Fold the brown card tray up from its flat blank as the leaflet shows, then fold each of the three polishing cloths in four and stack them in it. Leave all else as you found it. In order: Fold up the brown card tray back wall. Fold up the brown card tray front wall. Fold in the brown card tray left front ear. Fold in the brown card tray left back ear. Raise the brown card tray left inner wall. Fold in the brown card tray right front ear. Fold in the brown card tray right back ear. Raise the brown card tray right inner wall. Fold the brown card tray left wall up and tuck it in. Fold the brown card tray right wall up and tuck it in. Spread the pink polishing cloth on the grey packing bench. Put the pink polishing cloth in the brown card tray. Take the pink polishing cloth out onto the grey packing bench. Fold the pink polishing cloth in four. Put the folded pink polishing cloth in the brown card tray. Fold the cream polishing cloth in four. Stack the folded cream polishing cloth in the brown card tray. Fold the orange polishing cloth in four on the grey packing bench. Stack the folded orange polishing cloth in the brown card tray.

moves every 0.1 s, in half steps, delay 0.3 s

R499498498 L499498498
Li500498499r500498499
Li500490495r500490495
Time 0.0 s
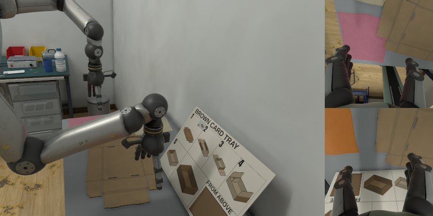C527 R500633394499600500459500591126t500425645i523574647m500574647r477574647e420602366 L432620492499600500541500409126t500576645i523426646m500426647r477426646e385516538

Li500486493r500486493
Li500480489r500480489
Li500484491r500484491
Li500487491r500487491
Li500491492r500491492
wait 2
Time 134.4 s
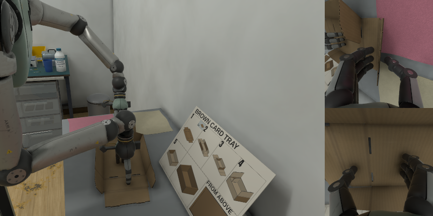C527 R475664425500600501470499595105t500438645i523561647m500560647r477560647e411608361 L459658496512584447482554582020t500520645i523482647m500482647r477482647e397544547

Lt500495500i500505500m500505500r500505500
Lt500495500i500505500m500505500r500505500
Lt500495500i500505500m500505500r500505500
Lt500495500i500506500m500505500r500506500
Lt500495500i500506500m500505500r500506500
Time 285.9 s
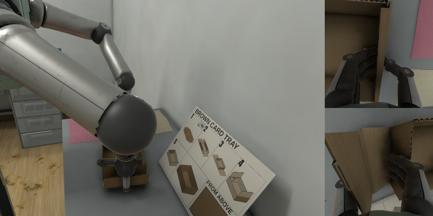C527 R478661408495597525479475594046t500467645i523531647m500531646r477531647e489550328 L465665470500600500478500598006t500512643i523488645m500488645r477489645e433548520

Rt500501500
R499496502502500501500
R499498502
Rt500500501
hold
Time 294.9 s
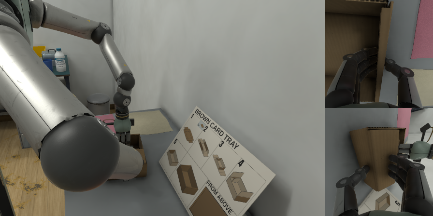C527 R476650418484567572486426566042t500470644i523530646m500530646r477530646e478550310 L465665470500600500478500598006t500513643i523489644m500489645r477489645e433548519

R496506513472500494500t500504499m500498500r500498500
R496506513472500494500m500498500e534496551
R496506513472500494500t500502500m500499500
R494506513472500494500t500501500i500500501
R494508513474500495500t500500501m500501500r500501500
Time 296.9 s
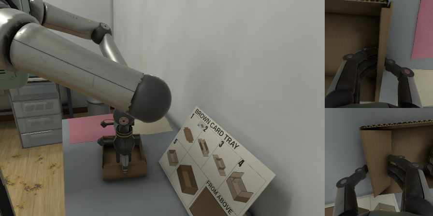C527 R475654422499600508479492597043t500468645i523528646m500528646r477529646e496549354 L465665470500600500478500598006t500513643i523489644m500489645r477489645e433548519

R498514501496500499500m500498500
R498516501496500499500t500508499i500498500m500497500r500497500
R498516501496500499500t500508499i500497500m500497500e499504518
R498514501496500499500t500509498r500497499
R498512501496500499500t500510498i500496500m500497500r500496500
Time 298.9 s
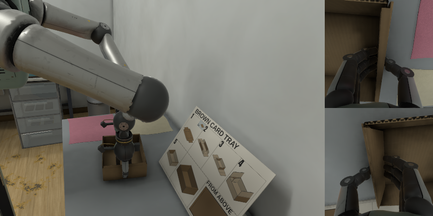C527 R475661419500600500478500598018t500481643i523518645m500518645r477518645e495552359 L465665470500600500478500598006t500513643i523489644m500489645r477489645e433548519

R497506503499502502500i500492497m500492497
Rt500517493i500491497m500491497r500492497
Rt500518493
hold
hold
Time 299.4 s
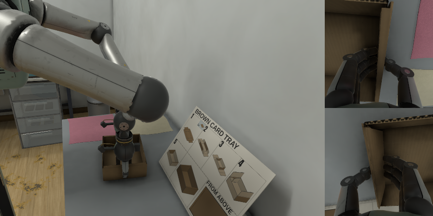C527 R475662419500600500479500598017t500482642i523517645m500517645r477517645e495552359 L465665470500600500478500598006t500513643i523489644m500489645r477489645e433548519

Rt500516494
hold
R497508503t500520491i500489496m500489496r500489497
R498512501t500521491m500488496
R498512501t500523490i500487496m500486495r500487496
R497512503t500522490i500487495 L498514501
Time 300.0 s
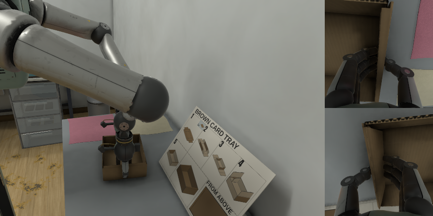C527 R475662419500600500479500598017t500483642i523517645m500517645r477517645e495552359 L465665470500600500478500598006t500513643i523489644m500489645r477489645e433547519

R496512505
R496514505
hold
R496512507t500521490i500490496m500491496
R496514507
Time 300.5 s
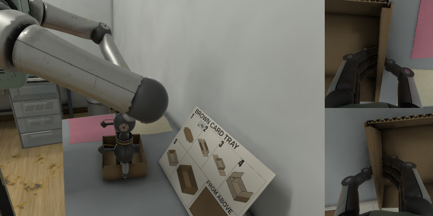C527 R476663418500600500478500598010t500486641i523513644m500514644r477514645e495553358 L465665470500600500478500598006t500513643i523489644m500489644r477490645e433548519

hold
hold
R495514509
hold
hold
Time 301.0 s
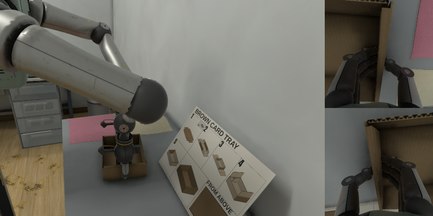C527 R476663418500600500478500598008t500487640i523512644m500512644r477512644e495553358 L465665470500600500478500598006t500513643i523489644m500489644r477490645e433548519

R495514509
hold
hold
R495514509
hold
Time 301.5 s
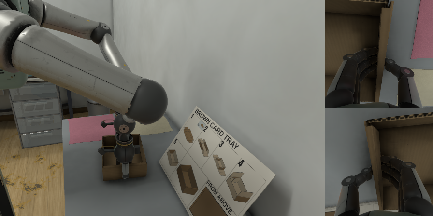C527 R476663418500600500479500598007t500487640i523511643m500511643r477511644e495553358 L465665470500600500478500598006t500513643i523489644m500489644r477490645e433548519

hold
R496514507 L496510501t500496499
R495514505 L496506501t500499499i500499500
L496504501t500501500m500499500
Ri500494498r500494498 L496500501i500500499m500500499
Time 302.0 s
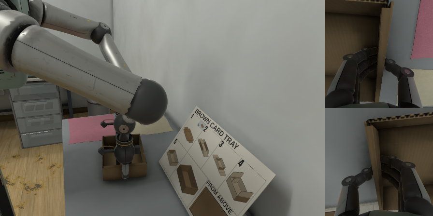C527 R476664418500600500478500598006t500487640i523511643m500511643r477511643e495553358 L465665470500600500478500598006t500513643i523489644m500489644r477490645e433548519

Rt500518492 L496490501i500499500m500499500r500499500
Rm500494498 L498476499
R495510503t500517492 L498460499t500501500i500498501m500497501r500497500
L499448498t500505500i500494501m500494501r500493500
L498444499t500511500i500489501m500489501r500488501
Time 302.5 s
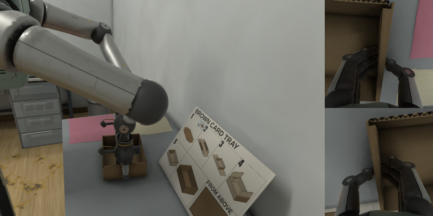C527 R476664418500600500478500598003t500489639i523510643m500511643r477511643e495554358 L465663470500600500478500598009t500515644i523488644m500489644r477489645e432546520

L498444499t500517500i500485501m500486501r500486501
L498444501t500516500i500484501m500485501r500485501
L502446499500502500500t500502501i500497501m500497501r500498501e505464505
L521462485496510501500t500500501i500498501m500498501r500498501e515470490
L542478470491520502500t500501501i500497501m500497501r500497501
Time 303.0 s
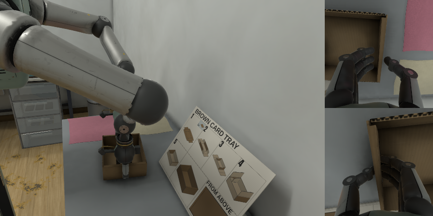C527 R476664418500600500479500598004t500490640i523511643m500511643r477511643e495554358 L465649470501600500478500598032t500527644i523476645m500477646r477477646e432538524

R496512501 L552486463489526501500t500506500i500492500m500492500r500492500
L552486463487526501500t500510500i500489500m500489500r500489500
L549486464487526501500t500512500i500488500m500488500r500488500
L552486461487526501500t500513500i500488500m500488500r500488500
L560496450489524501500t500512500i500490500m500489500r500489500
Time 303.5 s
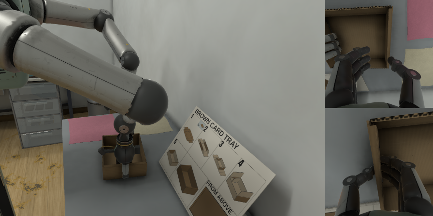C527 R476664419500600500479500598003t500490640i523511643m500511643r477511643e495554358 L474641463499600494493506600046t500532645i523468647m500469647r477469647e437533519

L565506439490522499500
L566510433490520499500
L566510433492520500500
L568510434492520500500
L563510439490520499500
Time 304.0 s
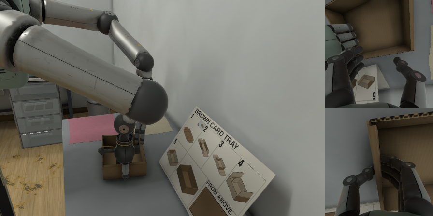C527 R476664419500600500479500598003t500490640i523511643m500511643r477511643e495554358 L490640449496599483515517597076t500547645i523454647m500454647r477454647e445535503

L536514458
L509522475
L495524488
L494524490
L497516495
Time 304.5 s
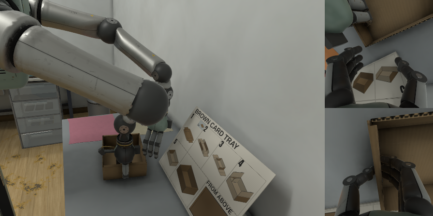C527 R476664419500600500479500598003t500490639i523511643m500511643r477512643e495554358 L504644434492597477529524593078t500549645i523453647m500453647r477453647e451539481

L497504497
hold
hold
hold
hold
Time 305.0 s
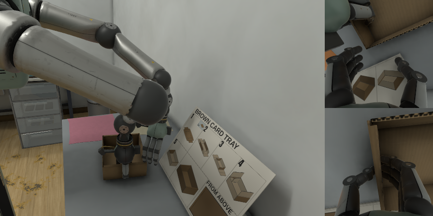C527 R476664419500600500479500598003t500490639i523511643m500511643r477512643e495554358 L503648432493597478529524593078t500549645i523453647m500453647r477453647e450542479

hold
hold
L497500503
L496500505
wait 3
L497500503
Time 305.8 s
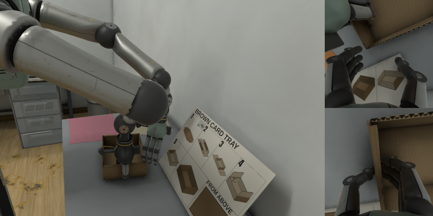C527 R476664419500600500479500598003t500490639i523511643m500511643r477512643e495554358 L503648432493597478529524593078t500549645i523453647m500453647r477453647e450542480

L498502506
L498506508
L496508505
L497508503
L498504501
L498502499
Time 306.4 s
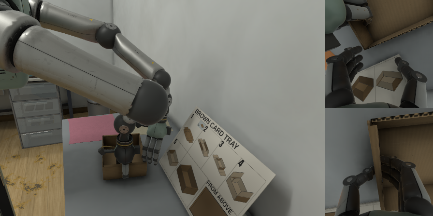C527 R476664419500600500479500598003t500490639i523511643m500511643r477512643e495554358 L503650433493597478529524593078t500549645i523453647m500453647r477453647e450543480

L498502499
L498504501
L498504501
L498502501
L498504501
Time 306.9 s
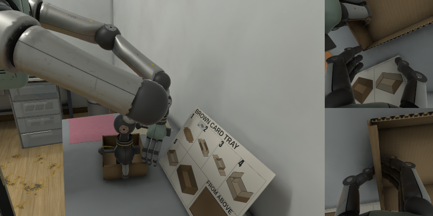C527 R476664419500600500479500598003t500490639i523511643m500511643r477512643e495554358 L503651433493597478529524593078t500549645i523453647m500453647r477453647e450543479

hold
L498504501
L498504501
hold
R498498501500500500500 L498498501i500502501
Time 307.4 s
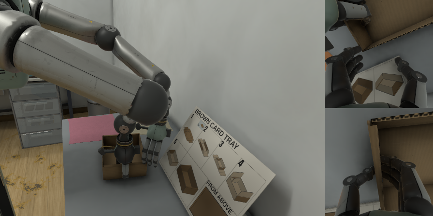C527 R476664419500600500479500598003t500490639i523511643m500511643r477512643e495554358 L503652433493597477529524593078t500549645i523452646m500453647r477453647e450544478

hold
Rt500519491i500490497m500490497r500490497 Li500503501
hold
R498502501 Li500503500
Rt500519490i500488496m500488496r500488496 Li500503500
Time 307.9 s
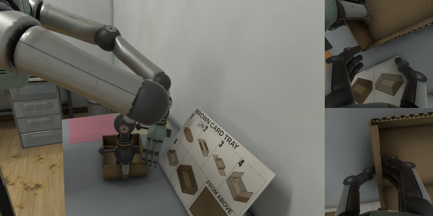C527 R476664419500600500478500598004t500491640i523512644m500512644r477512644e495553358 L503652433492597477529524593078t500549645i523452647m500453647r477453647e450544478

L497500503
L496498505
L496496507
L496498507i500503500
L496498507500502500500
Li500504500
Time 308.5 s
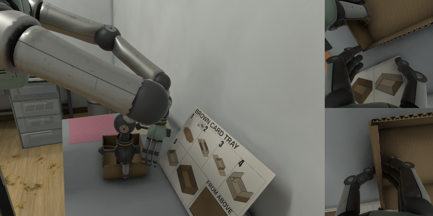C527 R476663419500600501478499598003t500490641i523511645m500512644r477512645e495553358 L503652433493597477529524593078t500549645i523452647m500453647r477453647e450544479

hold
hold
L495502503i500505500
L495508503
L497512503
L498516501i500507500
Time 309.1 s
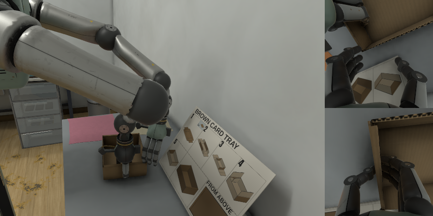C527 R476663419500600501478499598003t500490641i523511645m500512645r477512645e495553358 L503652434492597477529524593078t500549645i523451646m500453647r477453647e450544479

L496518501
L495518503i500509501
L495520503i500510502
L496522501
L496522501i500513503
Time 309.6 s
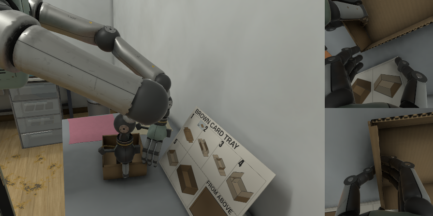C527 R476663419500600501478499598003t500490641i523511645m500512645r477512645e495553358 L503653434491597476529526592078t500549645i523449645m500453647r477453647e450545478

Li500514503
Li500515504
L494520500i500516504
Li500517504
Li500518504
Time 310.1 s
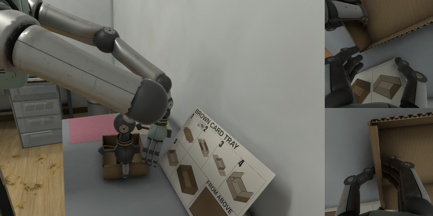C527 R476663419500600501478499598003t500490641i523511645m500511645r477512645e495553358 L503653434490596474529528592078t500549645i523448645m500453647r477453647e450546476

Rt500517491i500490496m500490496r500490496 Li500519503
Rt500512495i500493498m500493498r500493498 L494526500i500519503
Rt500508497i500495498m500495498r500495498 Li500520503
Rt500506498i500497499m500496499r500497499
Rt500504499i500498499m500497499 Li500521502
Rt500503500m500498500r500498500 Li500522502
Rt500502500i500499500 L494528500i500523502
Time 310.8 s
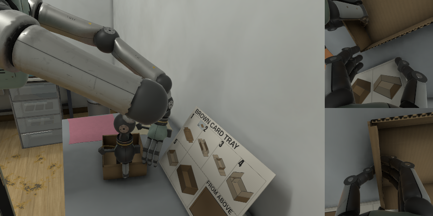C527 R476663419500600501478499598004t500490641i523512645m500512645r477512645e495553358 L503653434490596473528528592078t500549645i523449646m500453647r477453647e450546476

Rm500499500r500499500 Li500523502
Ri500498500m500498499r500498499 Li500524502
hold
Li500525502
Rm500498500r500498500 Li500526501
Ri500499500
Rr500499500 L495524503i500527501
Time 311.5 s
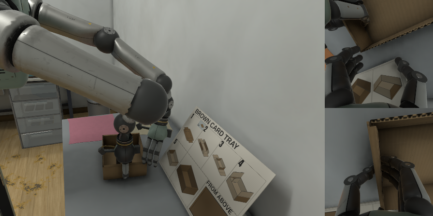C527 R476664419500600500478500598006t500489642i523512645m500512645r477513645e495553358 L503653434489596473528529591078t500549645i523449646m500453647r477453647e449546476

Rr500498500 L495516503
L495510503i500527501
L495508505i500526500
L496508507
Ri500498499 L496508507
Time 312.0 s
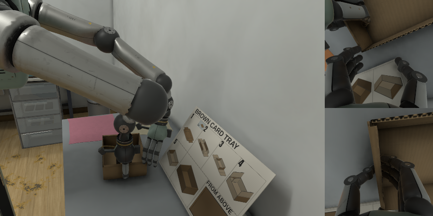C527 R476664419500600501478499598006t500489642i523512646m500512646r477513646e495554358 L503652433490596474528528592078t500549645i523453647m500453647r477453647e450545477

L495506509i500522499
L495506511i500521499
Ri500498500r500497499 L494504513i500519498
Ri500499500 L494504513i500517498
L494504513i500515498
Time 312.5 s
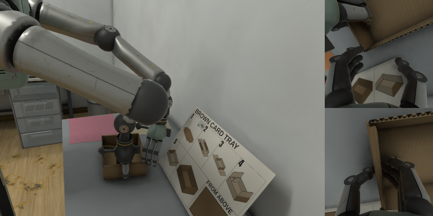C527 R476664419500600501478499598006t500489642i523512645m500513646r477514646e495553358 L503652433491597476528526592078t500549645i523458648m500453647r477453647e450544479

Rr500495498 L495502511i500513498
Li500512498
Li500510499
Li500508499
Li500507499
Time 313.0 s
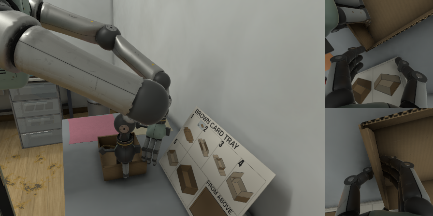C527 R476664419500600501478499598006t500489642i523511645m500513646r477515647e495553358 L502651435492597476529525593078t500549645i523460647m500453647r477453647e450544481

Li500506499
L498496501500500500500i500505499
L497494503i500504499
L497492503502502499500i500503499
L495490503i500501500
L496490501i500499500
Ri500499500 Li500495501
Li500493501
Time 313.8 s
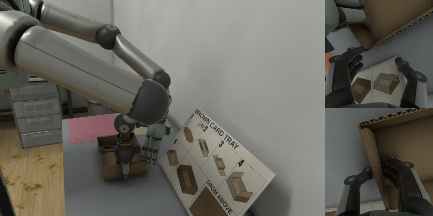C527 R476664419500600501478499598006t500489643i523511645m500513646r477515646e495553358 L502650435492597478529524593078t500549645i523461646m500453647r477453647e450543482

Li500494500
Li500496500
hold
hold
hold
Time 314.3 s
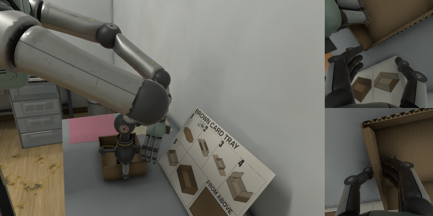C527 R476664419500600501478500598006t500489643i523511646m500513646r477514646e495553358 L502650435492597478529524593078t500549645i523454647m500453647r477453647e450542482

L495500505
L494500507
Rt500504499i500501500 L496502505
L498502501
Rt500503499i500499500r500496499 L496504501
hold
L498502501
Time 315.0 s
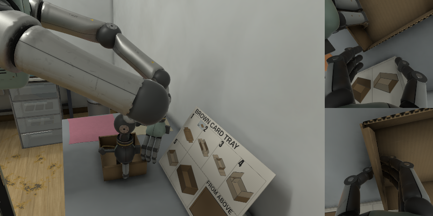C527 R476664419500600500478500598006t500489643i523511646m500513646r477514646e495553358 L502650436492597478529524593078t500549645i523454647m500453647r477453647e450543482

L498504501
hold
L496504501i500501500
Rt500504498i500501500r500495498 L496506501501500498500
R498498501500500500500 L498498501500500500500i500502500
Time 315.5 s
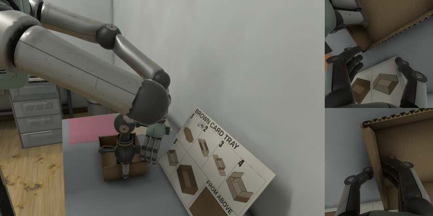C527 R476664419500600500478500598006t500489643i523511646m500513646r477515646e495553358 L502651436492597477529524593078t500549645i523452647m500453647r477453647e450543482

Li500503500
Rt500504499i500498499r500496499 Li500503500
L496498501501500498500i500503500
hold
Ri500500501r500495499
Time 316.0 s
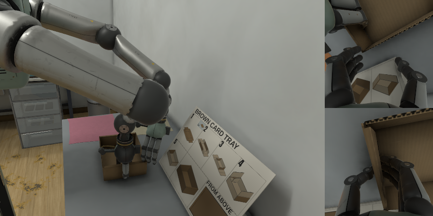C527 R476664419500600501478499598006t500489642i523512646m500513646r477514646e495553358 L502651436491597477529525593078t500549645i523452646m500453647r477453647e450544482

hold
L496504501i500503501
R498500499i500498499 L496510501
L496514501i500504501
L495518503
Rt500505498i500499500m500497499 L495520503i500507501
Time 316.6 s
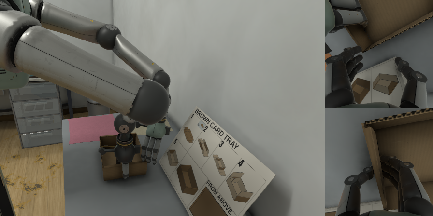C527 R476663419500600501478499598006t500489643i523512647m500513646r477514647e495553358 L502651436492597477529525593078t500549645i523451646m500453647r477453647e449544482

L496518501i500509501
Ri500500501 L496520501i500511501
L496522501i500513502
L495524503i500514502
L495524503i500516503
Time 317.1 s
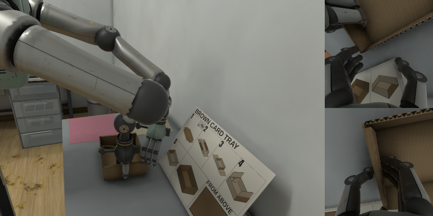C527 R476664419500600501478499598006t500489643i523511646m500513646r477514647e495553358 L502653436491596475528526592078t500549645i523447645m500453647r477453647e449545480

L494524500508500494500i500517503
Ri500501500m500496499r500494498 L494526500i500519503
Li500521504
L494528500i500522504
Li500523504
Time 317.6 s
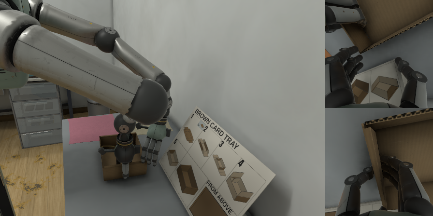C527 R476663419500600501478499598006t500489643i523511647m500513646r477514647e495553358 L502654436490596473528528592078t500549645i523446644m500453647r477453647e449546479

Li500525503
Li500527503
Li500528503
Li500528503
R500504500 Li500529502
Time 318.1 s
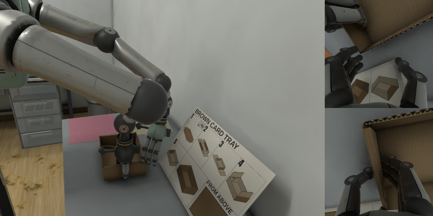C527 R476664419500600501478499598005t500489643i523512647m500512646r477514647e495553358 L502654436489596472528529591078t500549645i523447645m500453647r477453647e449546479

R500508500 L495530503i500530502
R500510500 Li500530502
Li500531501
Li500531501
Li500532501
R499510498 Li500532500
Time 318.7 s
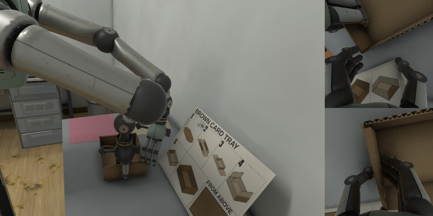C527 R476664419500600501478499598005t500489643i523511646m500512646r477513646e495554358 L502653435489595472528530591078t500549645i523449646m500453647r477453647e449546478

Li500533500
Li500534500
hold
L496528505i500535499
L496518505
R501512498 L496506507
L497494510i500533498
R499510498t500504499i500498499r500496499 L498486514
L498488516i500527496
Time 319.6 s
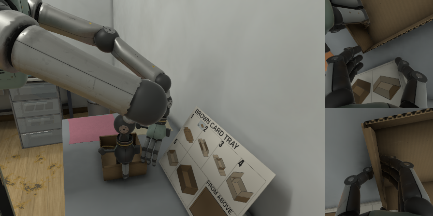C527 R476664419500600502478498598005t500489643i523511646m500512646r477513646e495554358 L502652434490596474528528592078t500549645i523456648m500453647r477453647e449545480

L498492514i500522496
L499494512i500518496
R496512491 L499494510502502499500i500515496
Li500512496
Li500506497
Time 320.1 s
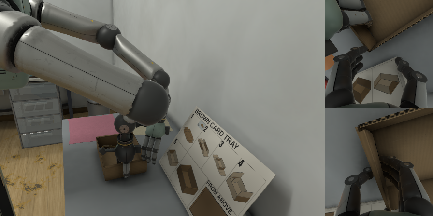C527 R476664420500600502478498597005t500489643i523510645m500512646r477516646e495554358 L502650435493597477528525593078t500549645i523465649m500453647r477453647e449543483

R498512493 Li500490500
R498512493 Li500480502
Li500480502
Li500486501
hold
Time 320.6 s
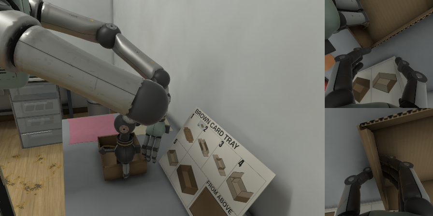C527 R476664420500600502478498597005t500489643i523510645m500512645r477514646e495554358 L502650437493597477529524593078t500549645i523467646m500453647r477453647e449543483

hold
Rm500498500
hold
hold
hold
L498500501
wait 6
L497498503
L495498509
L497500512
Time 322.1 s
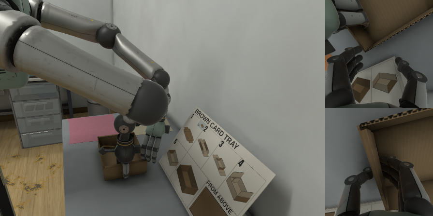C527 R476664420500600502478498598005t500489643i523510645m500512645r477514646e495554358 L502650437493597477529524593078t500549645i523454647m500453647r477453647e449543483

hold
L498502501
L498504499
L498504501
L498498499
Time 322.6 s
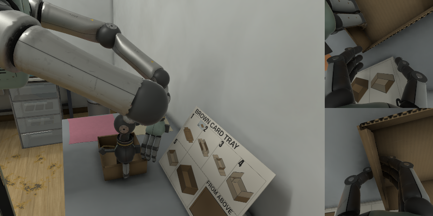C527 R476664420500600502478498598005t500489643i523510645m500512645r477514646e495554358 L502650438493597477529524593078t500549645i523454647m500453647r477453647e449543485

L498498499
hold
hold
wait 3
L498502501
L498508501
